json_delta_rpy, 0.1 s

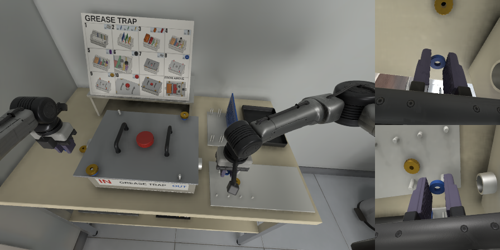R 363 20 97, -1 0 -100, 21 98 0, 21. L 524 551 102, 0 0 -100, -21 -98 0, 21. Base. Camera 129 223 615, 65 -15 -75, -17 -98 6

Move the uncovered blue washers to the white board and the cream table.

{"right": {"position": {"x": 0.0, "y": -0.1, "z": -17.9}, "grip": 0.00}, "left": {"position": {"x": -0.1, "y": 0.3, "z": -20.4}, "grip": 0.00}}
